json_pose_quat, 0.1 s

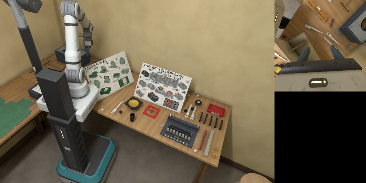R 439 127 1089, -10 14 -99, 79 61 1, 72. Base. Camera -832 -686 2012, 71 19 -68, 31 -95 5
{"arm": {"position": [0.439, 0.127, 1.089], "rotation": [0.074, -0.441, -0.894, -0.040], "gripper": 0.072}, "base": [0.000, 0.000, 0.000]}

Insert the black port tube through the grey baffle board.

{"arm": {"position": [0.411, 0.078, 1.102], "rotation": [0.084, -0.510, -0.855, -0.048]}}
